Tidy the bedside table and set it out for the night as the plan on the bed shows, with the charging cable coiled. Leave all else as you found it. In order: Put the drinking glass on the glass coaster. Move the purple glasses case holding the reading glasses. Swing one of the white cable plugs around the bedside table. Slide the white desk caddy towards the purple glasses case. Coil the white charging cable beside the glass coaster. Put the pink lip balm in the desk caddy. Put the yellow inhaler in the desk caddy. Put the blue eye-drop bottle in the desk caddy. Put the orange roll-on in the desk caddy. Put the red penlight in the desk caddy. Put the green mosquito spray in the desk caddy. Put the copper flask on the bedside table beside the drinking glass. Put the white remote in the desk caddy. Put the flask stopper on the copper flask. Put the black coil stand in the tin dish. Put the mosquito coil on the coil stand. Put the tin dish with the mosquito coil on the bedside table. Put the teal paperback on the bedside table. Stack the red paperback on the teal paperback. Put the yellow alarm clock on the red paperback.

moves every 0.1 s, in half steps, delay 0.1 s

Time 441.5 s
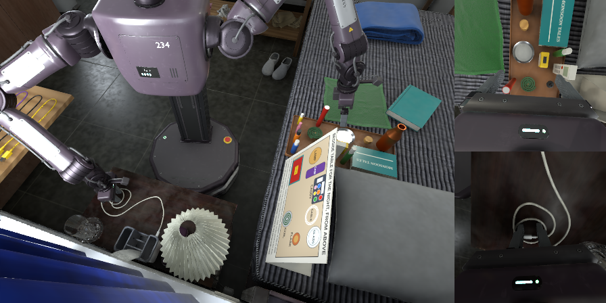C559 R380744338500600500505500400033e335620363 L611684403528596492470500405110e554556433

R500500502500604500500
R500500500498604500500e493514514
R502500500498602500500
R502500500500604500500
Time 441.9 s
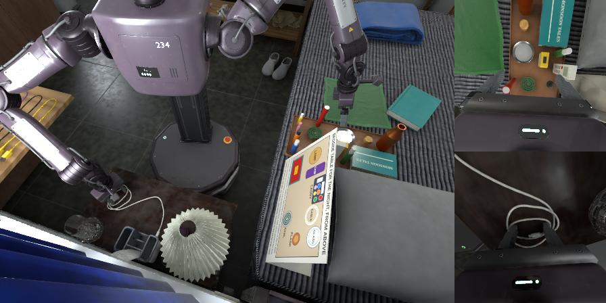C559 R380744338500600500440500420055e333624367 L611684403528596492470500405110e554556433

R501500498500604500500
R503500497500604500500
R506500499498604500500e498514509
R504500499498604500500
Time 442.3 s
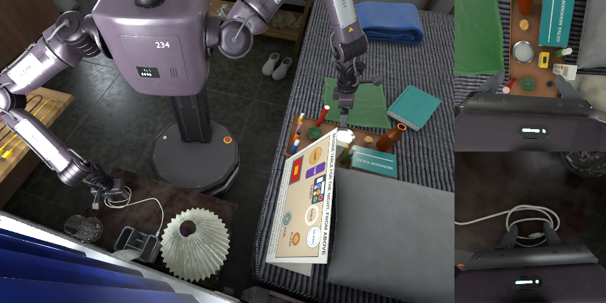C559 R381744338500600500400500498055e332628370 L611684403528596492470500405110e554556433

R503500497500602500500
R503500497500604500500
R506500499500604500500
R506500499500604500500e503514505
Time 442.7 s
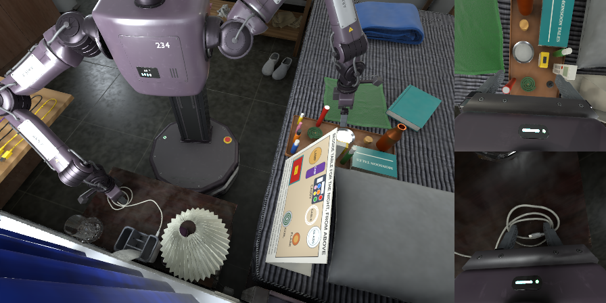C559 R382744337500600500422500562055e332632373 L611684403528596492470500405110e554556433

R507500496500604500500
R507500496500604500500
R507500496500602500500
R507500496500604500500
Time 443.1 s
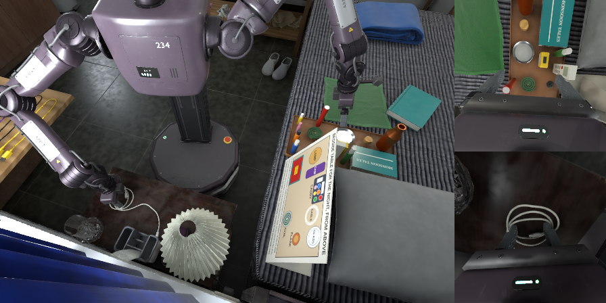C559 R384744336500600500500500600055e333635375 L611684403528596492470500405110e554556433

R508498498500604500500e509516502
R510498498500604500500e507514502
R511500495500604500500e509518504
R509500496500604500500e510520506
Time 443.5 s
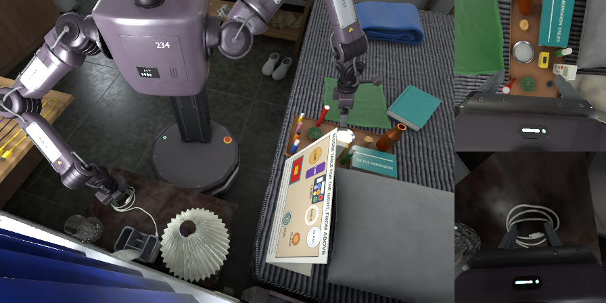C559 R386744335500600500565500576055e334639376 L611684403528596492470500405110e554556433

R511500493500602500500e510520506
R511500495500602500500e510520506
R511498495500600500500e510520506
R511498495500592500500e510518506
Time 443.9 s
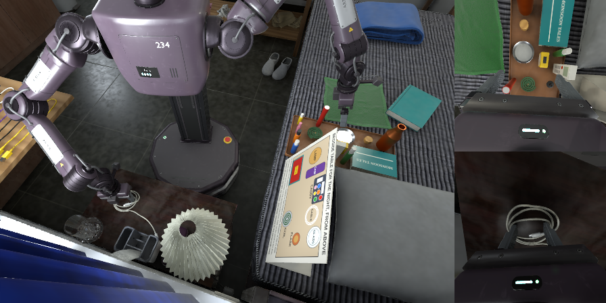C559 R388744334500600500600500497055e336644377 L611684403528596492470500405110e554556433

R507500496500574500500e507514504
R503500497500552500500
R503498497498528499500
hold
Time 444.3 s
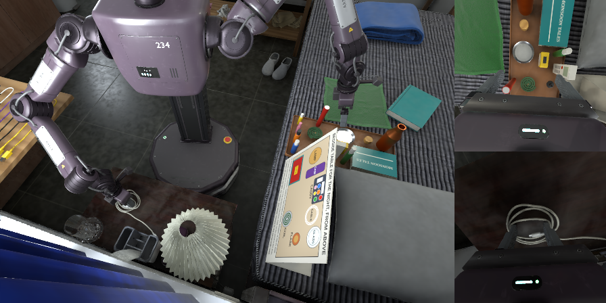C559 R390744333500600500588500452055e338647378 L611684403528596492470500405110e554556433

R499500502500500500500
hold
hold
R500500500500500500490
R500500500500500500490
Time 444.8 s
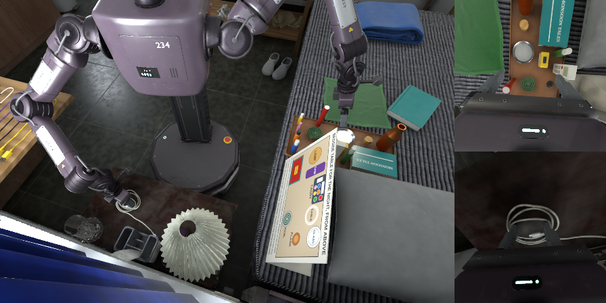C559 R390744333500600500586500449055e338647379 L611684403528596492470500405110e554556433

R500498500500500500490
hold
R499500502500500500490
R499500502500500500481
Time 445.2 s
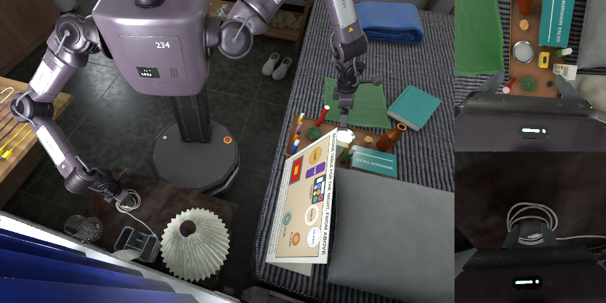C559 R390744333500600500586500449045e338647378 L611684403528596492470500405110e554556433

hold
hold
hold
hold
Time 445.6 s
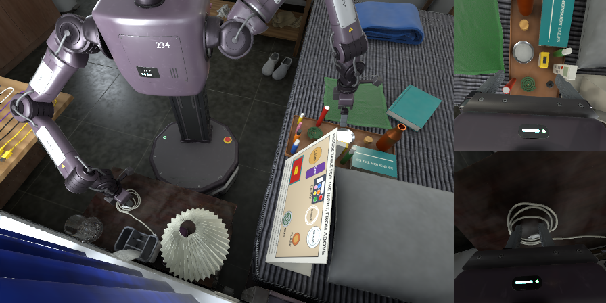C559 R390744333500600500586500449035e338647378 L611684403528596492470500405110e554556433

R500498500500496498500
R500500500500480498500
R498500500500462500500
R499500502500438500500
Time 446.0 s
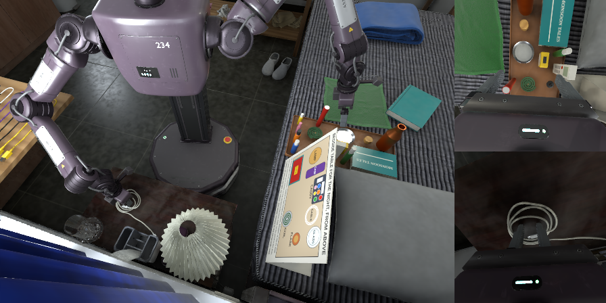C559 R390744333500600500589500454026e338647378 L611684403528596492470500405110e554556433

R500498502500418500500
R500498500498408500500
R498500500498404500500e498480482
R499500502500402500500
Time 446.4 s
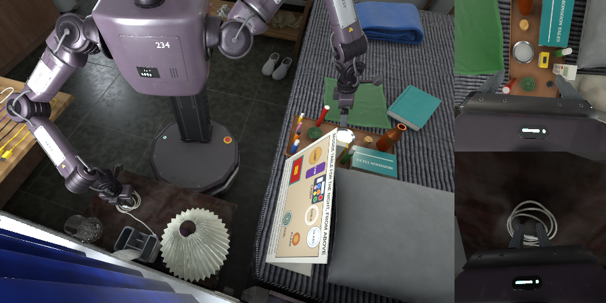C559 R390744333500600500599500511026e338645376 L611684403528596492470500405110e554556433

R498498500500400500500
R498498500500402500500
R498498500500402500500
R500500502500400500500
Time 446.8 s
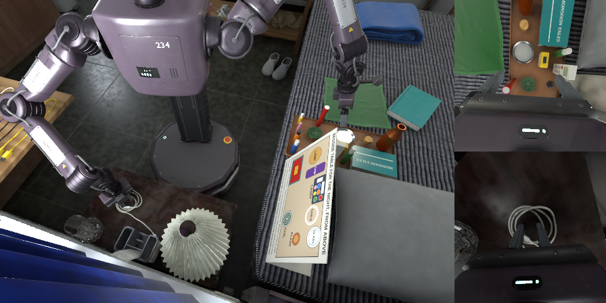C559 R390744333500600500565500576026e337641373 L611684403528596492470500405110e554556433

R500500502500400500500e502480481
R500500500500400500500
R498498500500408500529
R499498502500444500500
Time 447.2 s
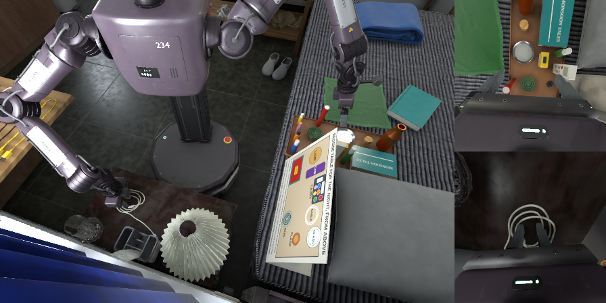C559 R390744333500600500493500600026e337637369 L611684403528596492470500405110e554556433

R498498500500488500500
R500500500500540500500
R500500500500580500500
R500500500500596500500
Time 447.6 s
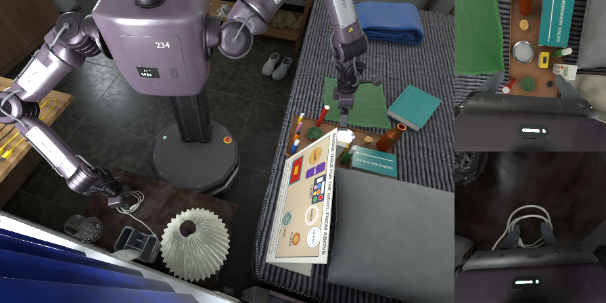C559 R390744333500600500482500598051e337637369 L611684403528596492470500405110e554556433

R500500498500600500500
R501500496500600500500e504514507
R503500495500600500500
R504500493500600500500
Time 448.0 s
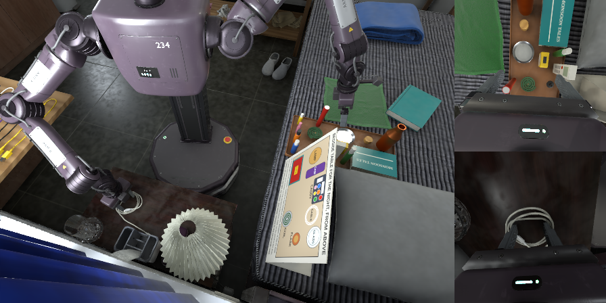C559 R391744332500600500554500584055e338640372 L611684403528596492470500405110e554556433

R504500493500598500500
R504500491500598500500
R505500488500598500500e509516504
R507500488500596500500e511514502
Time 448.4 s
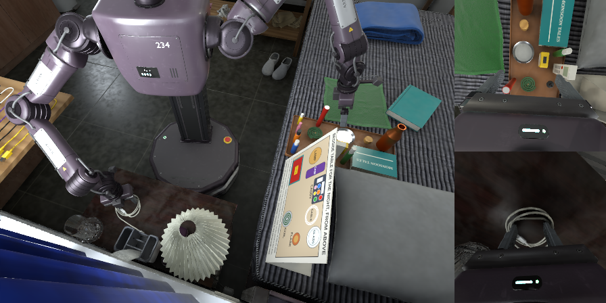C559 R392744330500600500597500523055e339645374 L611684403528596492470500405110e554556433

R505500486498588500500e511516503
R503500489500570500500e509514504
R505500495500550498500e508510500
R501500496500526500500
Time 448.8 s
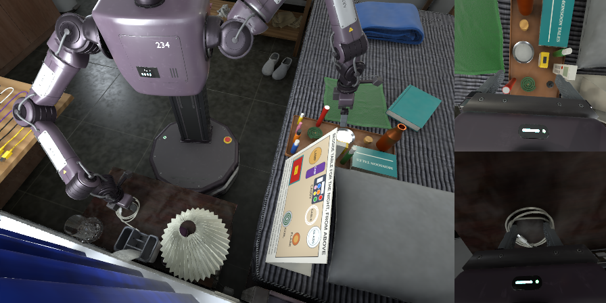C559 R393744327500600500591500459055e342648374 L611684403528596492470500405110e554556433

R500500498500508500500
hold
hold
R498498499492486502500
